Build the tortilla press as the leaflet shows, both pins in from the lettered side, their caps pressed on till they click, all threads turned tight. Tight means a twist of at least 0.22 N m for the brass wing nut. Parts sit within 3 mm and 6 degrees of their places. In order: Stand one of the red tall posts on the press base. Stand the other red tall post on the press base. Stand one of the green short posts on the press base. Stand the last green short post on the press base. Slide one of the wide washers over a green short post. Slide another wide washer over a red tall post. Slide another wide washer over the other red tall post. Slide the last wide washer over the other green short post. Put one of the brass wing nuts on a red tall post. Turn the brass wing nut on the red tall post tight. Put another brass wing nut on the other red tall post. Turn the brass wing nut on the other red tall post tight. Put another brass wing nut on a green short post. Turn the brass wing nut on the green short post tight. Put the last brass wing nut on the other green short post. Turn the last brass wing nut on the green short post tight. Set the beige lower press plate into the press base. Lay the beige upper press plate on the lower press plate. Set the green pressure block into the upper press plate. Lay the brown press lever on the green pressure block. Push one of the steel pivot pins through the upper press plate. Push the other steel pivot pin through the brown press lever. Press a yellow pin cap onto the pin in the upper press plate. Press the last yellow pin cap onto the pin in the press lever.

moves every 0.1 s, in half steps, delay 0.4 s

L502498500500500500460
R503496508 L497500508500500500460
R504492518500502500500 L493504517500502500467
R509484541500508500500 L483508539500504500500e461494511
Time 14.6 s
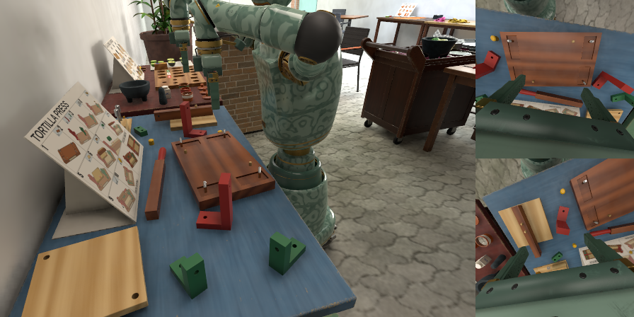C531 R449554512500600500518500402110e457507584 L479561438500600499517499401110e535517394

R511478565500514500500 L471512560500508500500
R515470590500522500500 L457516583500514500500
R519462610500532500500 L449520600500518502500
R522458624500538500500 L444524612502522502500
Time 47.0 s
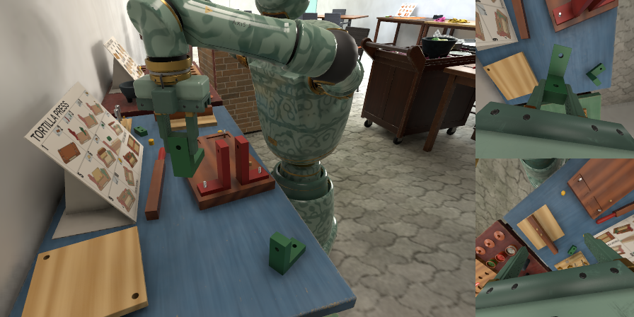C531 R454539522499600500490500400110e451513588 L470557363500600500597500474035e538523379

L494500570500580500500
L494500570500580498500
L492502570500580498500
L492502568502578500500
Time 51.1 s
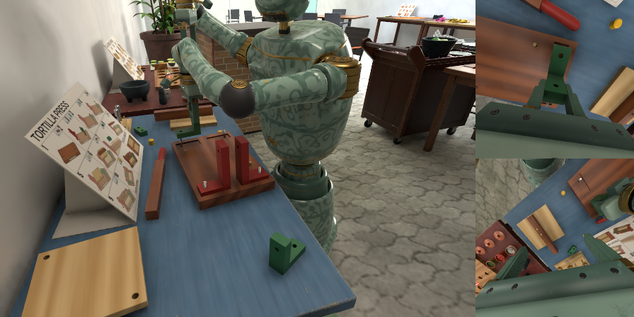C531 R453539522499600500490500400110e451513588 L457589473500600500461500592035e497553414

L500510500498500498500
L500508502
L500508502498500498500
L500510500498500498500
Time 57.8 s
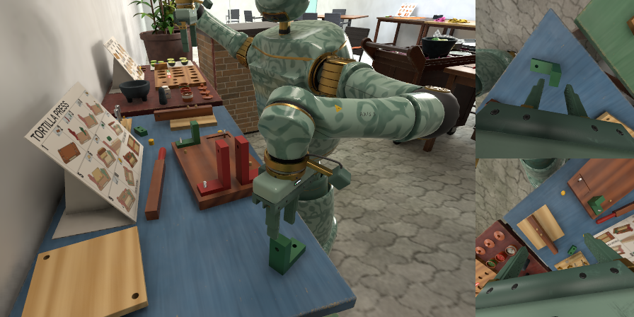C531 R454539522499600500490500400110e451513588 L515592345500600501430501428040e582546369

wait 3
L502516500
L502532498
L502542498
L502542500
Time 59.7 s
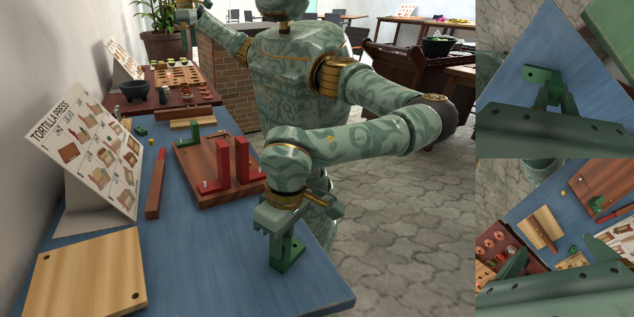C531 R454539522499600500490500400110e451513588 L515606344501600501430501428022e583550369

L502472502
L500448502
L496426504
L483402511
L468390519e460462495
L447394532500504498500e440454495
L430408544500506498500e428452498
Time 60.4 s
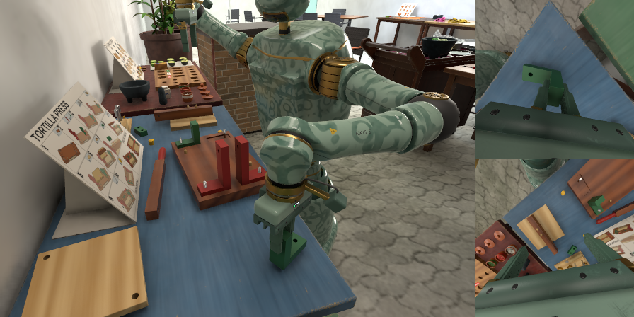C531 R454539521499600500490500400110e451513588 L515601345500600501430501428022e584549370

L411434555500506500500e419454503
L400456564500508500500e411466507
L396478571500508500500e407476512
L397496576500508500500e408484516
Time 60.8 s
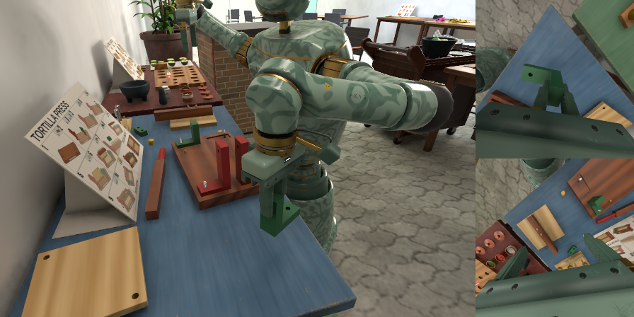C531 R454539522499600500490500400110e451513588 L509580348500600501429501429022e576542369

L403500584500510502500
L410504591500512502500
L416502597500512502500
L421504602500510502500
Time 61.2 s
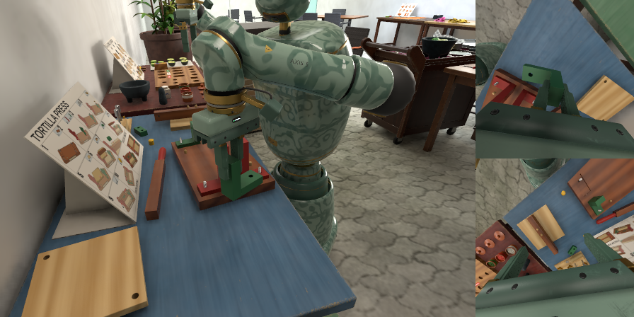C531 R454539522499600500490500400110e451514588 L489570361502600500426501433022e558535370

L432504611500510502500
L444502616502512502500
L458502621502512502500
L469502624502512502500
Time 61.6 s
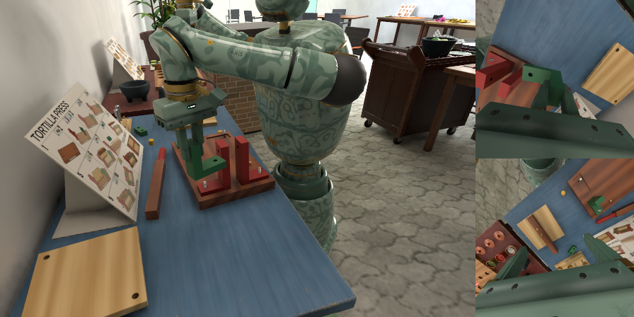C531 R454539522499600500490500400110e451513588 L470570380502600500421501439022e540532376

L483500627500512500500
L495500630500510500500
L507500631502510500500
L515500628502510500500
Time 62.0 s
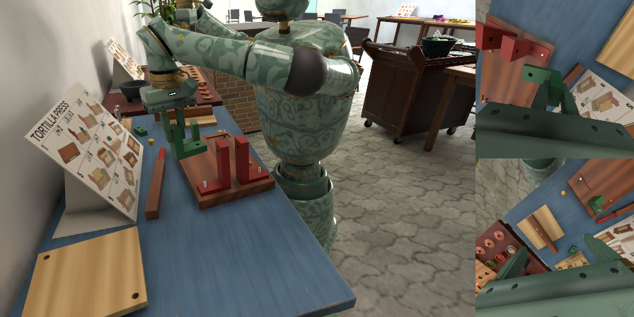C531 R453539522499600500490500400110e451513588 L457571404501600500416501445022e526530384

L525498627502510500500
L534498625502510500500
L542498624502510500500
L544502620502508500500
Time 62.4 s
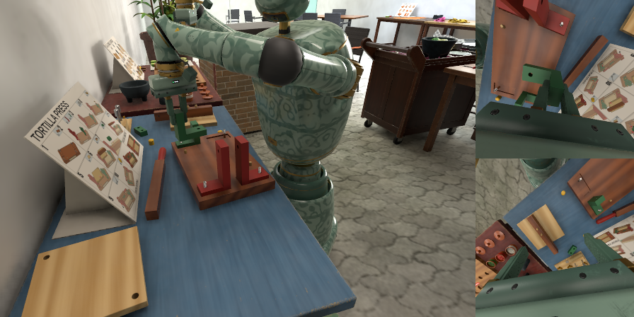C531 R453539522499600500490500400110e451513588 L455572430501600499412500452022e516526393

L543522612502506500500
L538546598502506500500
L527566564
L513572533
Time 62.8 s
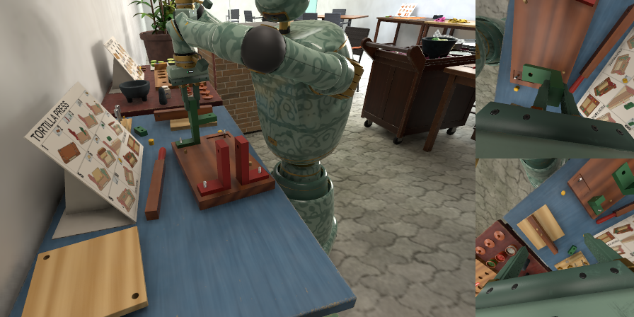C531 R453539522499600500490500400110e451513588 L462572457501600499409500458022e509522403

L505558510
L504536502
L502516500
hold
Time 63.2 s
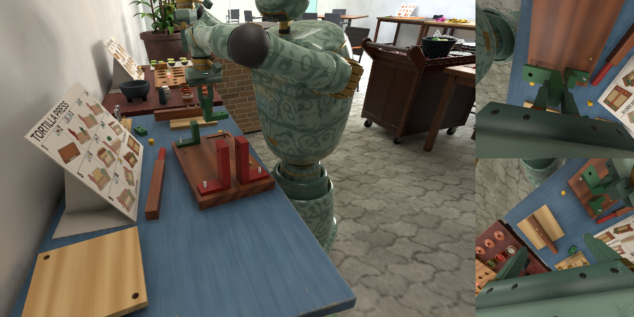C531 R453539522499600500490500400110e451513588 L469580476500600499408500461022e503523412

hold
hold
hold
hold
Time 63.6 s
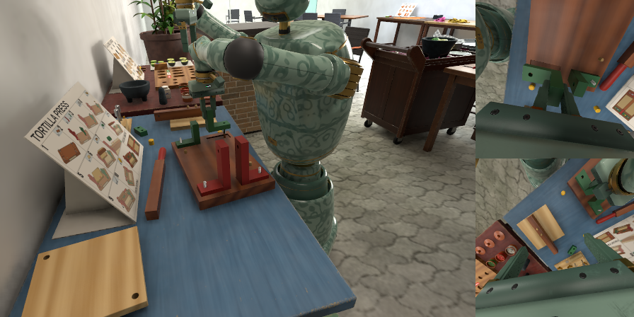C531 R453539522499600500490500400110e451513588 L470589478500600500408500461022e501529412

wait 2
L500500498498502500500
L500504498
L502508500
L502508500
L502508500502500500500
L502510500504500502500
L502510498
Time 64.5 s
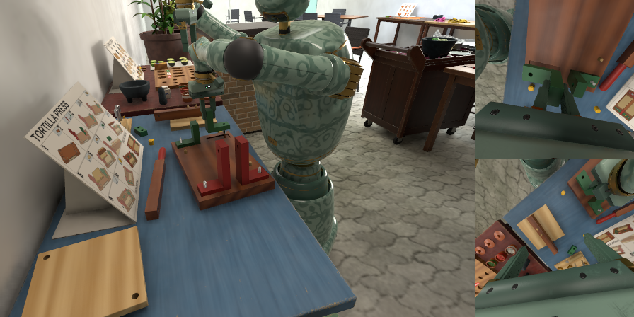C531 R453539522499600500490500400110e451513588 L469590477500600499407500462022e501529413

L504508498502500502500
L504508500502500502500
L502510500502500502500
L502510498502500502500
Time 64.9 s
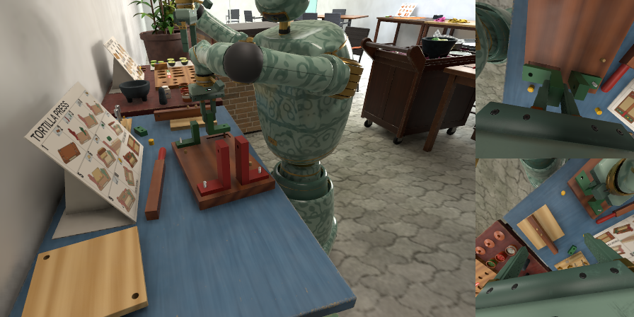C531 R453539522499600500490500400110e451513588 L469592477500600500407500462022e500531412

L502510500
L500510500
L500510502
L500508500
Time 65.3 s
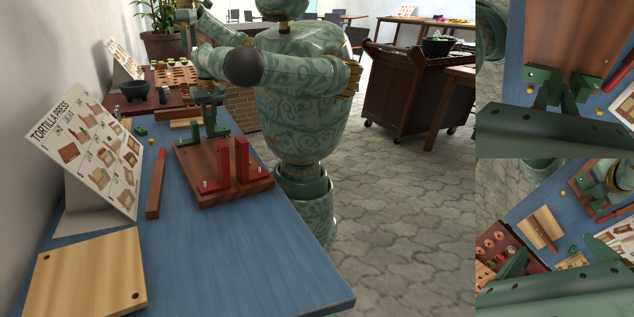C531 R453539522499600500490500400110e451513588 L470594477498600502408499462022e501533410

L502506500
L506502499
L506500499
L506502499
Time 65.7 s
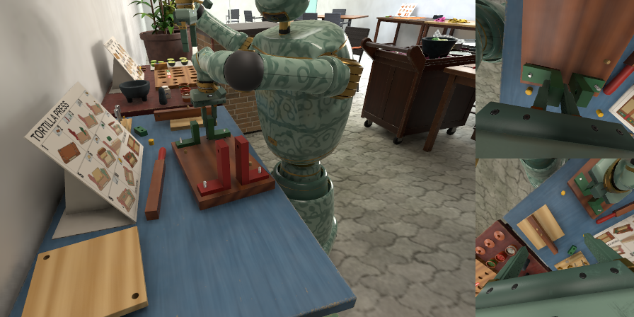C531 R453539522499600500490500400110e451513588 L470597477498600502407498462022e500535410

L504506498498502496500
L504508500497502494500
L502510502495502494500
L500508502494502496500
